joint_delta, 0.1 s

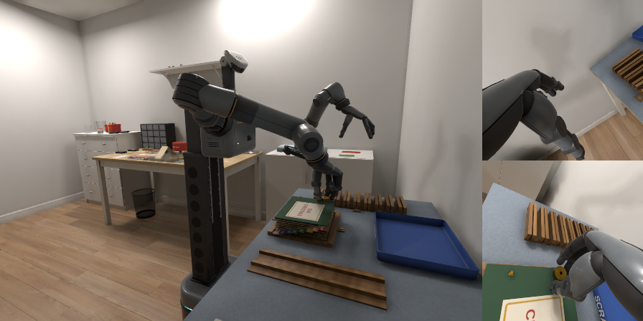R joints 88 90 -99 116 118 -35 -33, 534 -243 72, 0 -1 -100, 49 87 -1, 30, tips 17 23 123, 26 70 124, 6 70 125, -13 40 67. L joints 52 50 -30 117 47 -99 54, 598 154 233, 0 0 -100, -100 0 0, 96, tips 17 13 122, 29 -106 123, 6 -107 125, -18 -107 121. Torso joints 575. Base. Camera 655 -1052 348, -46 87 -19, 89 46 -3

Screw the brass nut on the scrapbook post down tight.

R434440604384646334212499t500500500i500500500m500500500r500500500 L500500500499501501499500
